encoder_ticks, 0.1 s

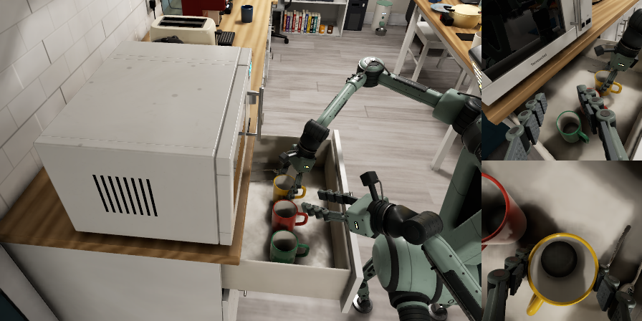R joints 95 41 -103 102 -101 64 41, 617 -122 768, 32 13 -94, 39 -92 0, 74. L joints 69 72 -49 128 -98 50 16, 555 146 1010, 65 -59 -47, -67 -74 0, 48. Torso joints 280. Camera 684 713 1631, 7 -74 -67, -99 -11 1
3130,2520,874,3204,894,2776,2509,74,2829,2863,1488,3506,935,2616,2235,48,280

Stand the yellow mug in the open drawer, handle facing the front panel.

3122,2520,870,3204,885,2768,2513,65,2828,2862,1487,3505,933,2615,2234,48,280
